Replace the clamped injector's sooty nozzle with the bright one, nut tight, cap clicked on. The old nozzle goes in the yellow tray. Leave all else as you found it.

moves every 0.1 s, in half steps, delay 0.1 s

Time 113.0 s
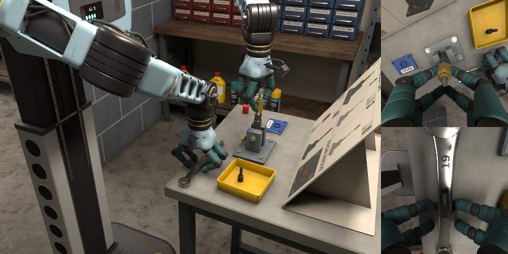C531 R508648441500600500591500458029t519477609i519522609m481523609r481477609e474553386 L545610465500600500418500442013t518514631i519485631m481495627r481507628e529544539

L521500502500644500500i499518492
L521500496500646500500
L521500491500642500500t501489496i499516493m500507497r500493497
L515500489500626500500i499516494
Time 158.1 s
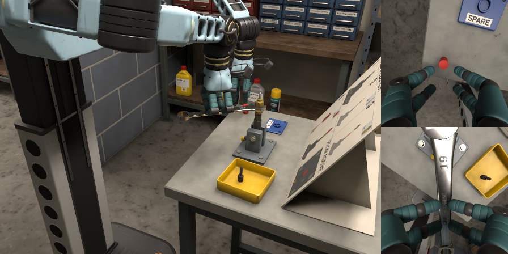C531 R519614453500600500522500402010t519488607i519513608m481513608r481488607e480537391 L542631518500600500477500403031t518523631i519476631m481477631r481523631e506540576

hold
hold
R494496509
R494496510500504500500t500508494m500484485
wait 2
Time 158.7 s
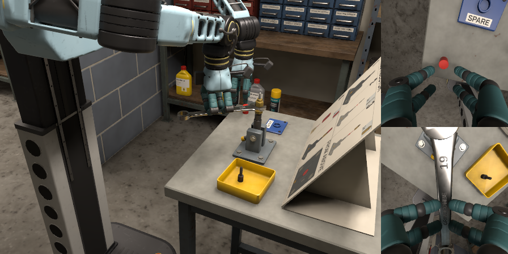C531 R518614454500600500521500402010t519488607i519513608m481513608r481488607e480538391 L542631517500600500477500403031t518523631i519476631m481477631r481523631e506540576

hold
R497498503501498498500 L497512503
R497498497501494498500 L497528503
R499498493500492500500 L497544503
R499498493500494500500 L496550500
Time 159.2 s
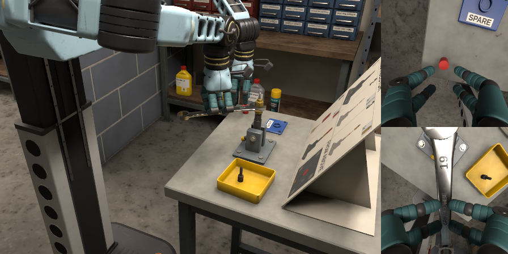C531 R519614453500600500522500403010t519488607i519513608m481513608r481488608e480538391 L542633518500600500477500403031t518523631i519476631m481477631r481523631e506541575

R493498491 L498542499
R486498488 L496530498
R465498479 L498516499
R451496472500496500500e485486464
